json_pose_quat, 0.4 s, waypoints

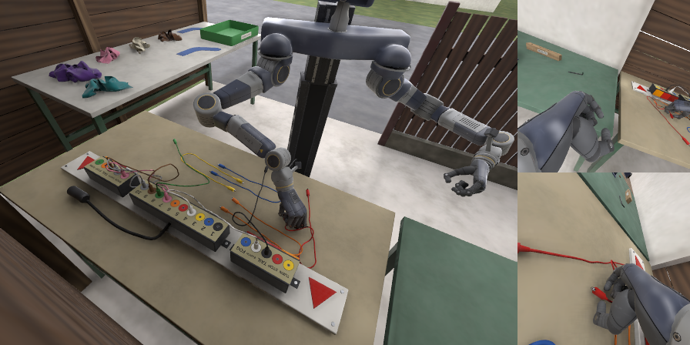R 528 -92 779, 19 -15 -97, 62 78 0, 12, tips 17 28 107, 17 65 108, 7 43 74, -10 40 66, -21 39 59. L 400 425 920, 8 -82 -57, -100 -9 0, 11, tips 17 -28 106, 17 -66 108, 7 -44 74, -10 -40 66, -21 -39 60. Base. Camera 1015 -190 1482, -72 -3 -70, -10 99 6
{"right": {"position": [0.528, -0.092, 0.779], "rotation": [0.115, 0.326, 0.937, -0.042], "gripper": 0.012, "thumb": [0.017, 0.028, 0.107], "index": [0.017, 0.065, 0.108], "middle": [0.007, 0.043, 0.074], "ring": [-0.010, 0.040, 0.066], "little": [-0.021, 0.039, 0.059]}, "left": {"position": [0.400, 0.425, 0.920], "rotation": [0.311, 0.655, -0.597, 0.342], "gripper": 0.011, "thumb": [0.017, -0.028, 0.106], "index": [0.017, -0.066, 0.108], "middle": [0.007, -0.044, 0.074], "ring": [-0.010, -0.040, 0.066], "little": [-0.021, -0.039, 0.060]}, "base": [0.000, 0.000, 0.000]}

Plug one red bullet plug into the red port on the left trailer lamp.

{"right": {"position": [0.526, -0.095, 0.795], "rotation": [-0.038, 0.328, 0.944, 0.013], "gripper": 0.011, "thumb": [0.018, 0.028, 0.107], "index": [0.017, 0.066, 0.108], "middle": [0.006, 0.044, 0.074], "little": [-0.021, 0.039, 0.060]}, "left": {"position": [0.400, 0.426, 0.920], "rotation": [0.310, 0.656, -0.600, 0.336], "gripper": 0.012, "thumb": [0.017, -0.029, 0.106]}}
